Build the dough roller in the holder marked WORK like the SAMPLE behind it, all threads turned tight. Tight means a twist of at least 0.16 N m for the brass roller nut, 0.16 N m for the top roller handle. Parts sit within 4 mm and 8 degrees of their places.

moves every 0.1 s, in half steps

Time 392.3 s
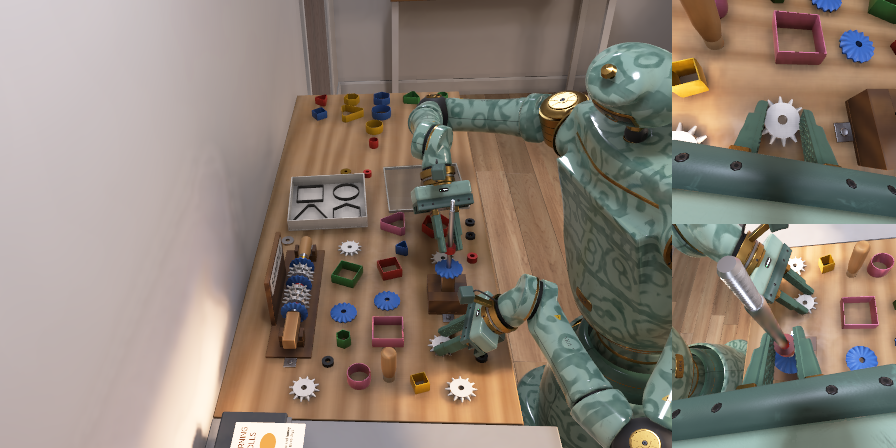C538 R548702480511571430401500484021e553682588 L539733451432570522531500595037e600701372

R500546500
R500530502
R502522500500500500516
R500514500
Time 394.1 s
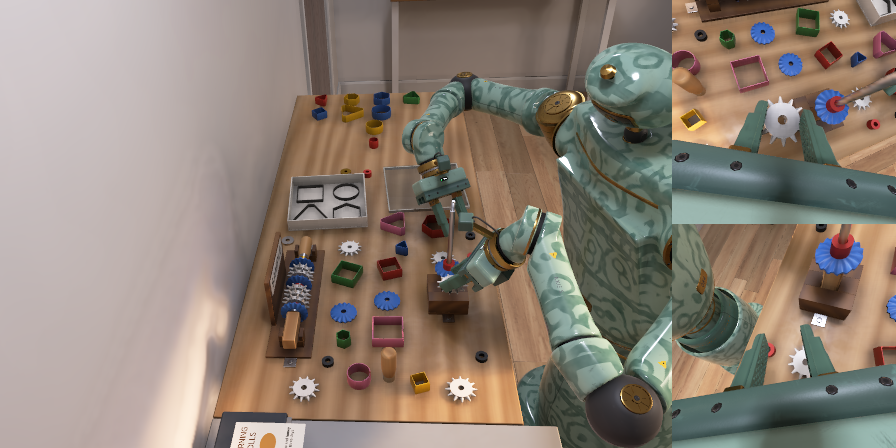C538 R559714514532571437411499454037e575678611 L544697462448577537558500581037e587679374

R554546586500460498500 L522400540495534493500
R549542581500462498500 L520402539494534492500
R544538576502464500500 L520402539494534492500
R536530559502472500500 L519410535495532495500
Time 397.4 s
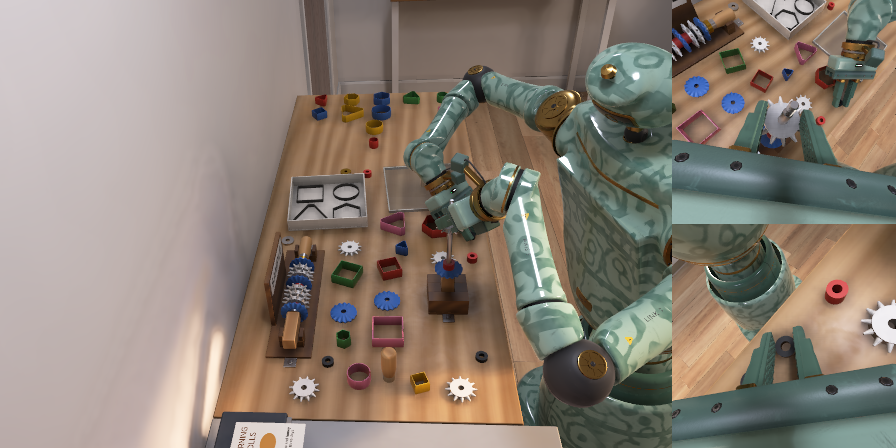C538 R571734533551571451431500428022e585677616 L545685484463571561585499552037e576676387

L500566498
L500570500
L500568500e518560500
L500556500e518552502
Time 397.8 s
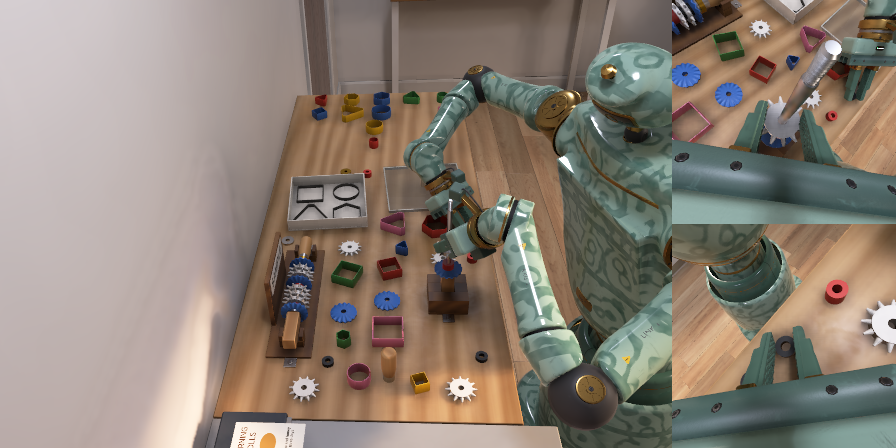C538 R571734533551571451431500428022e585677616 L545700484464571561585499552037e579688387

L502542500
L502528500
L500520500500500500534
L500512500
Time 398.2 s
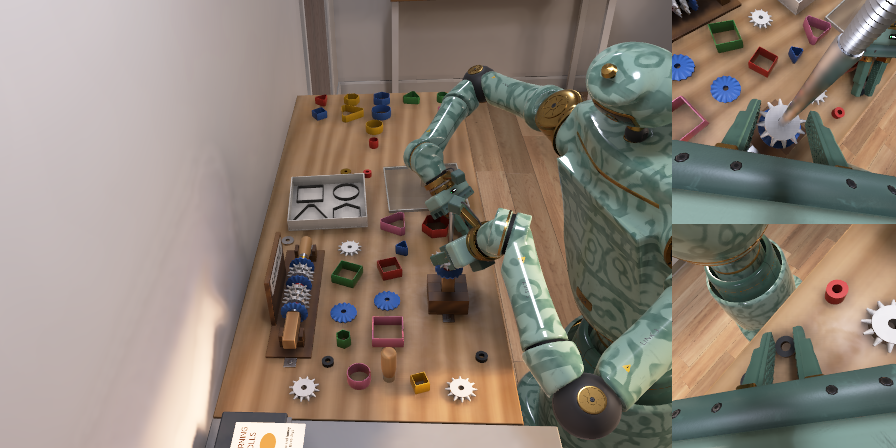C538 R571734533551571451431500428022e585677616 L545705484463571560585500552066e582694387

L500506500
L500502500
hold
hold
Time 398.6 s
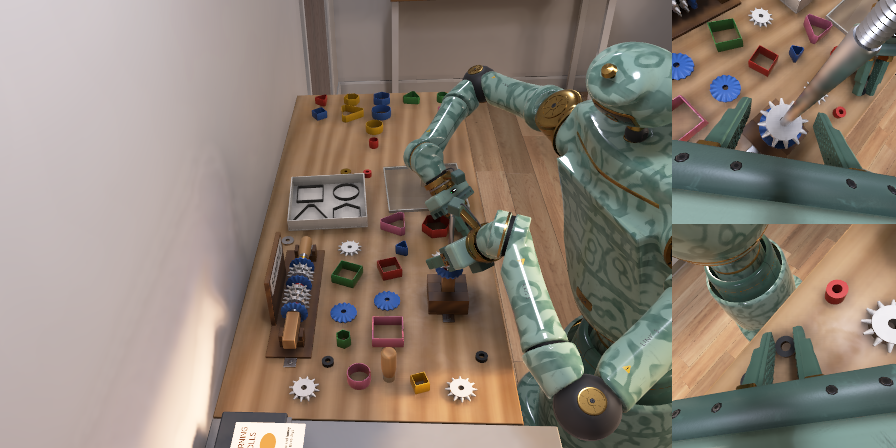C538 R571734533551571451431500428022e585677616 L545706484463571560585500552071e582695387

hold
hold
hold
R500484498 L509490486
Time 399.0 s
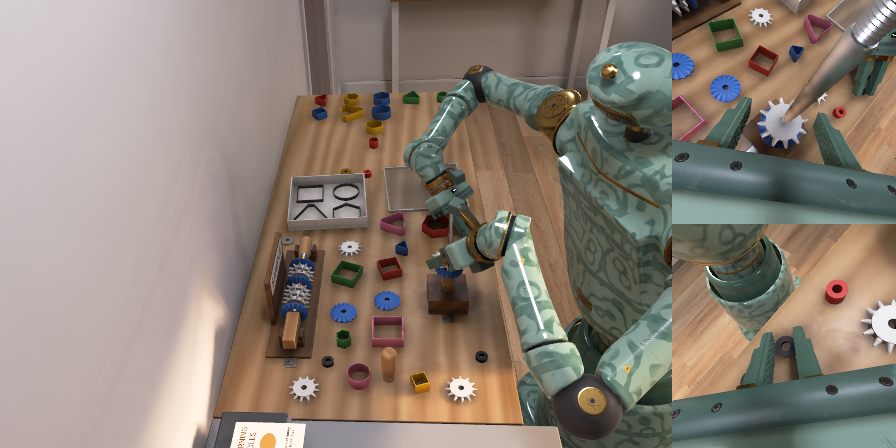C538 R571733533551571451431500428022e585677616 L545706484464571560585500552071e582695387

R499460496 L517480469500498500477
R495432485502506502500 L518472447500494500500
R486416472502512502500 L505474431500490500500
R477408458503518503500 L464496432500480500500
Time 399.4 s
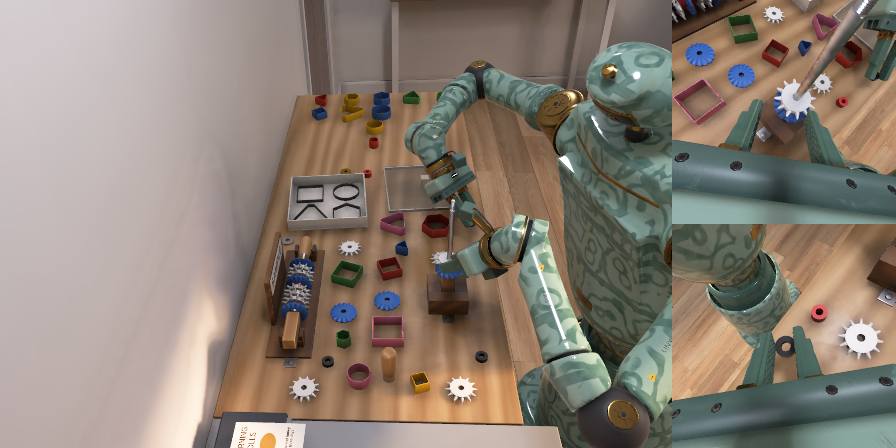C538 R569719529547573449426500432022e585674617 L547701472460571558582500557048e587690378

R469406448503522503500 L423518442500468500500
R466406443503524503500e452494475 L403528449500462500500
R464406441505526505500 L401530449500462500500
R467406439505526505500 L403530449500462500500
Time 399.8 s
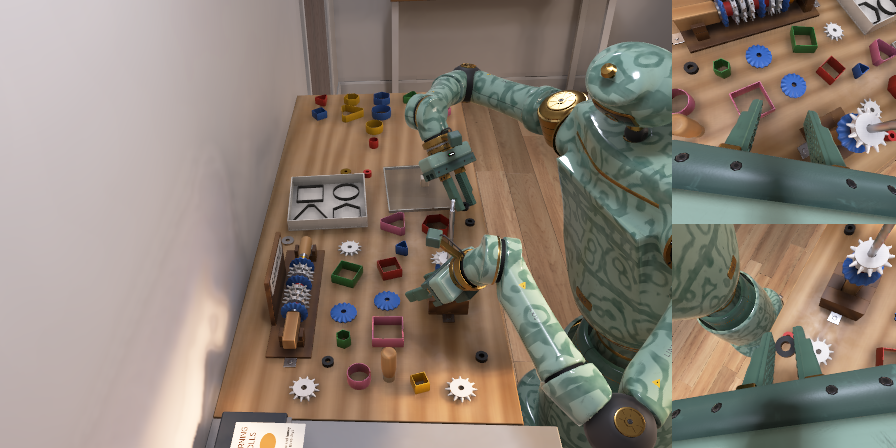C538 R561699517534577446416500446022e575673612 L527707460446571546564499576048e590692376

R466406441505526503500 L401532447500462500500e489518520
R464406443505524503500 L401530449500462500500e486518524
R464406443505524503500 L401530447500462502500e484514527
R466406441505526503500 L403530447498462502500e478510532
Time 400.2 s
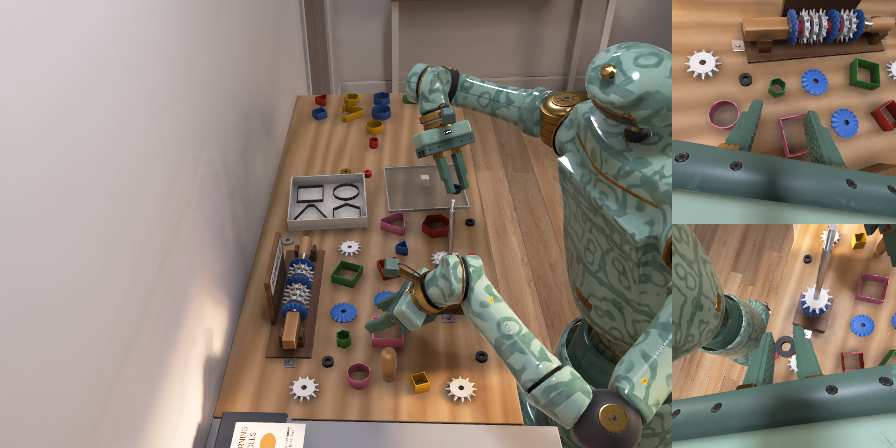C538 R554680505523580445407500462022e560669600 L506714449436571530541499591048e587696380

R468408442505526503500 L403530447500460500500
R473424438506526501500 L403530449500460502500
R480444434506524501500 L405528450500462502500
R490476442505520503500 L413526451500464502500
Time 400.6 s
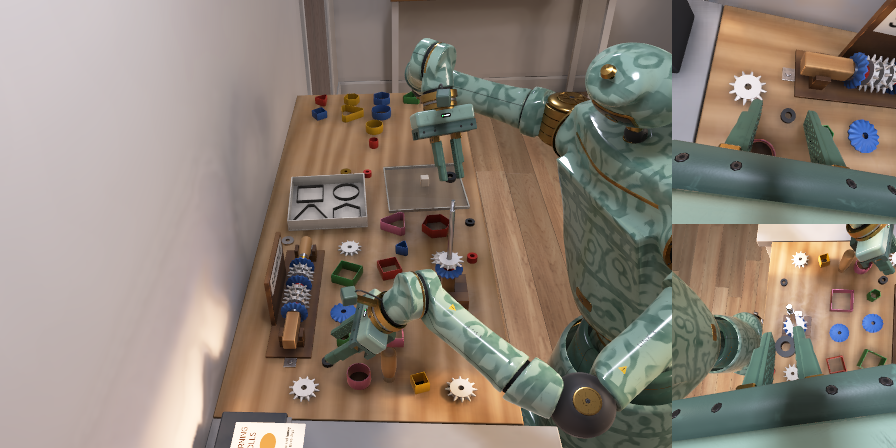C538 R548665491511583446402500480022e549658584 L486720437431571511515499599048e581696389

R498500456503514503500 L422524456500468502500
R501508476 L440518468500474502500
L457512480500482502500
L480504489498490502500
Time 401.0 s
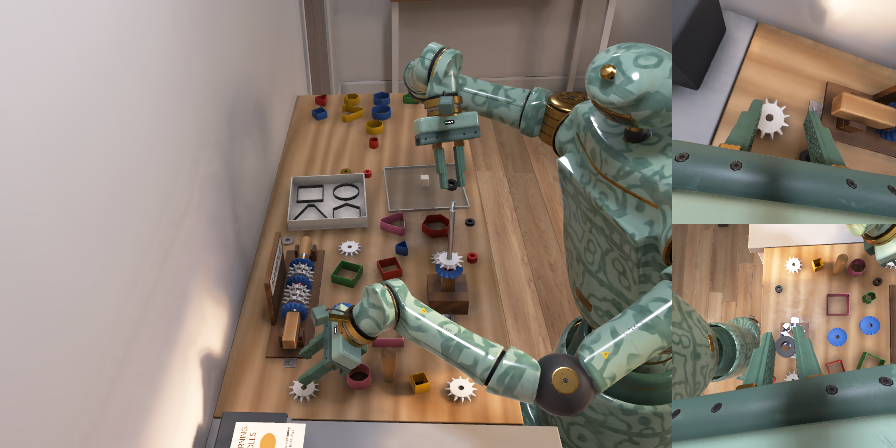C538 R548666487508584446401500484022e546656579 L474724431430571499499500600048e576695397

L494500499
L500498500500500500500
hold
hold
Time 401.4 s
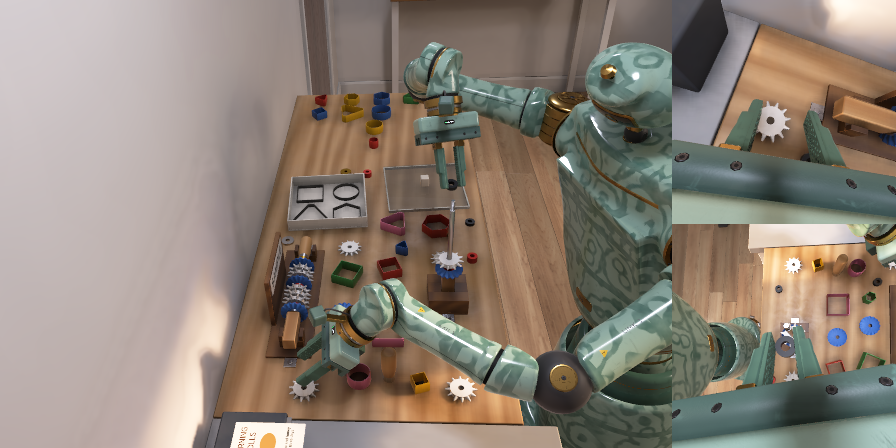C538 R548666487508584446401500484022e546656579 L474724431430571499498500600048e576695398

R499500494 L498510489500494500500
R497500485 L495524478500488502500
R499502477 L496536481500490502500
R503502476 L500536492
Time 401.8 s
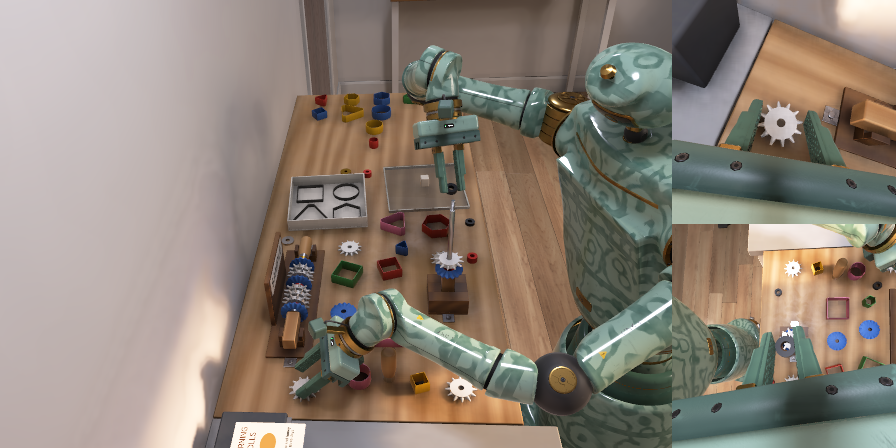C538 R547667483508584446401500484022e545656577 L473730427429571495492500600048e576696398

R505502479500502500500 L500526498
R504504482 L500514500
R502506490 L502506500
R503508497 L502504500500500500495
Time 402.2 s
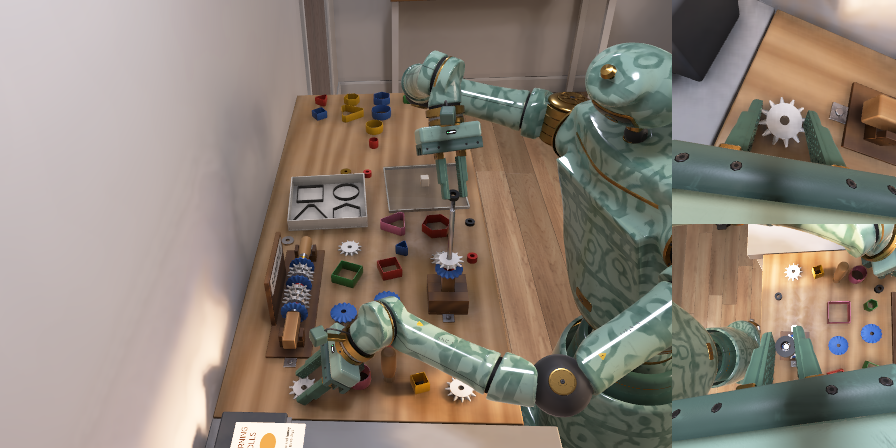C538 R548668480508584446401500485022e544656574 L473733427429571494492500600046e577698399

R502514498
R502520498 L502500500500500500496
R503524497
R501524496 L500502500500500500494
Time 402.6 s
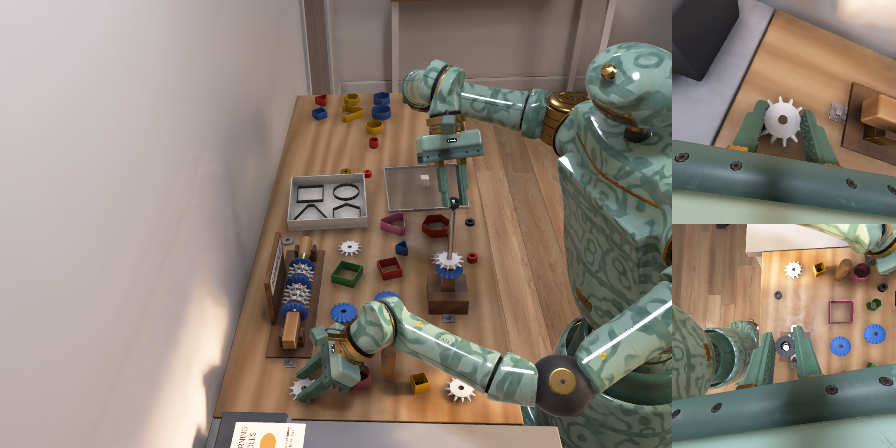C538 R548672480508584446401500485022e544659574 L473733427429570494492500600037e577698399

R501522496
R500522500498500500500
R499522504484500496500
R499520506470500495500 L502502500500500498495
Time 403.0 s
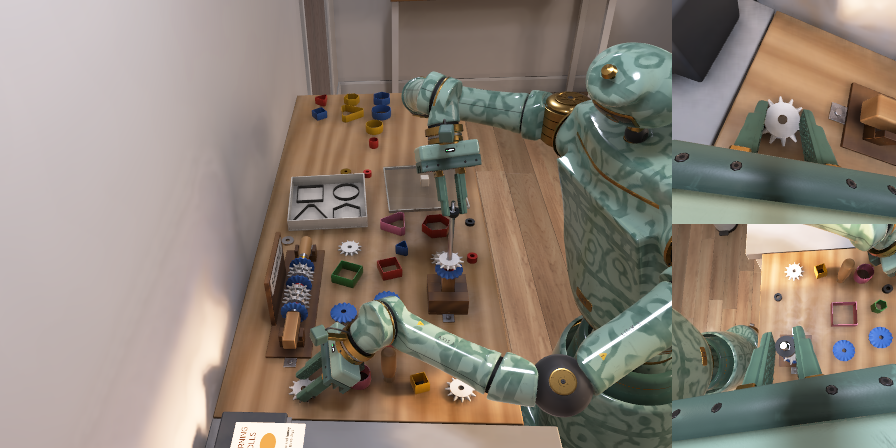C538 R548677480509579440401500485022e544664576 L473733427429570494492500600037e577698399

R499520506470500495500
R499522504480500498500
R502528500490500498500 L500502500
R502536500
